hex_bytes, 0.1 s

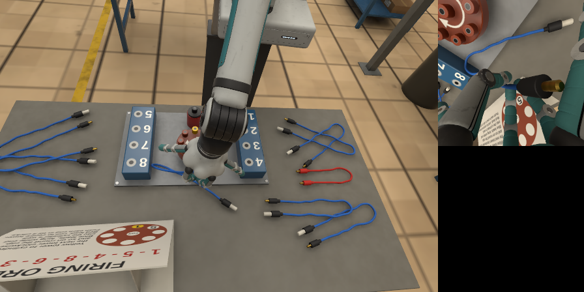R 12 580 280, -14 99 5, -22 1 -98, 7, tips 0 -11 147, 113 -37 129, 8 9 147, -7 9 146, -111 -36 131. Base. Camera 1537, 10 84 54, 99 -12 0

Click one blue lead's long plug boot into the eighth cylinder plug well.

8498A086E7FB89482BF5A800800800800800800800800800800800800800800800800800800
